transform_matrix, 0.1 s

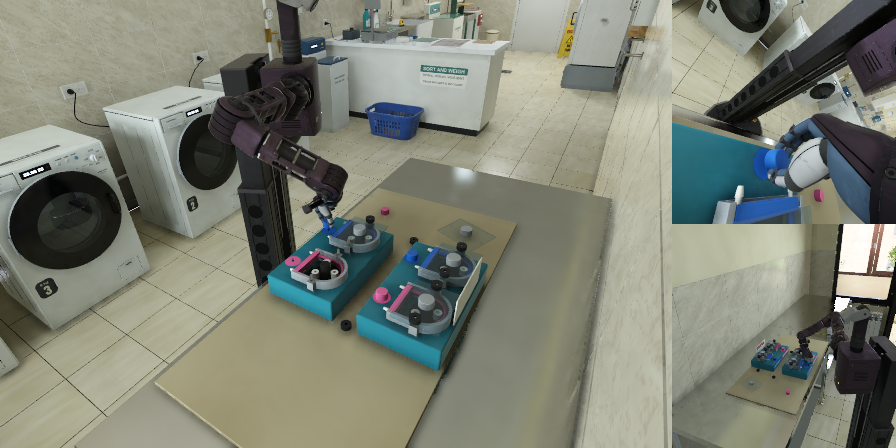R 211 -396 100, 18 12 -98, -58 82 -1, 21, tips 13 22 105, 20 56 105, 5 55 105, -9 35 47, -18 35 43. Base. Camera 399 -1299 691, -15 82 -55, 99 15 -5
matrix: -0.797 -0.577 0.180 0.211 -0.564 0.817 0.120 -0.396 -0.217 -0.006 -0.976 0.100; gripper: 0.021; thumb: 0.013 0.022 0.105; index: 0.020 0.056 0.105; middle: 0.005 0.055 0.105; ring: -0.009 0.035 0.047; little: -0.018 0.035 0.043
base: 0.000 0.000 0.000

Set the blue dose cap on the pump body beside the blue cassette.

matrix: -0.797 -0.577 0.180 0.212 -0.564 0.817 0.120 -0.396 -0.217 -0.006 -0.976 0.097; gripper: 0.006; thumb: 0.015 0.037 0.101; index: 0.019 0.047 0.104; middle: 0.005 0.049 0.103
base: 0.000 0.000 -0.001
